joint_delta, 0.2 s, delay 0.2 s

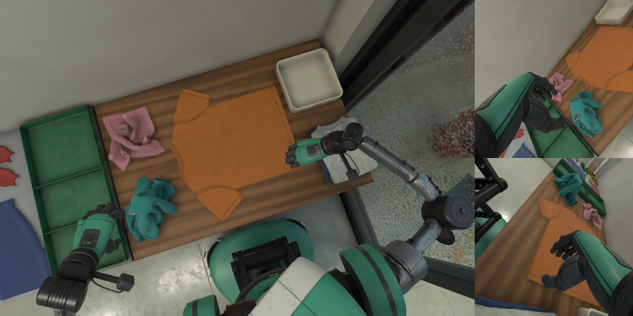R joints 59 73 -49 116 108 -72 -50, 418 -207 118, -1 -1 -100, 8 100 -1, 47, tips 15 15 124, 21 77 126, 4 77 125, -12 78 122, -27 80 109. L joints 44 78 16 121 98 -103 15, 378 336 371, 0 0 -100, -94 35 0, 47, tips 15 -15 124, 21 -77 126, 4 -78 125, -12 -78 122, -28 -80 109. Torso joints 206. Base. Camera 330 50 1164, 16 -5 -99, -30 -95 0

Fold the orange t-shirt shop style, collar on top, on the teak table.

R486497491496491513485496t500502500i500499499m500499500r500499500l500498500 L375400539623492543449496t500498500i500501499m500502500r500501500l500502500 T499 B500500500
